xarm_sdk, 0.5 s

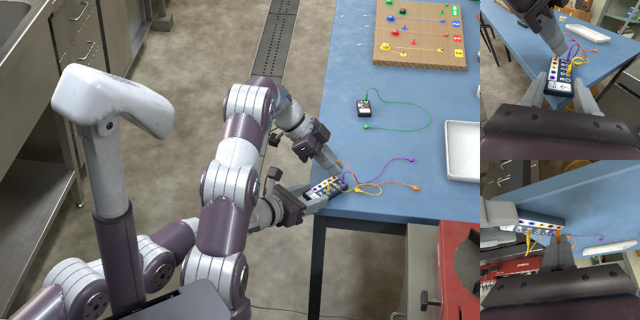R 332 -626 48, -45 -48 -75, 73 -68 0, 5. L 305 -552 17, 19 -95 -25, -98 -19 0, 49. Camera -773 171 1216, 68 -34 -65, -46 -89 -2
right.set_servo_cartesian([331.7, -625.7, 47.7, -179.8, 41.4, 47.2])
right.set_gripper_position(43)
left.set_servo_cartesian([304.6, -551.7, 16.5, -180.0, -75.7, -79.0])
left.set_gripper_position(447)

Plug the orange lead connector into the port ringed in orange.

right.set_servo_cartesian([334.1, -629.0, 39.3, -179.7, 41.3, 47.3])
right.set_gripper_position(0)
left.set_servo_cartesian([303.3, -549.0, -8.0, -180.4, -72.4, -78.4])
left.set_gripper_position(357)
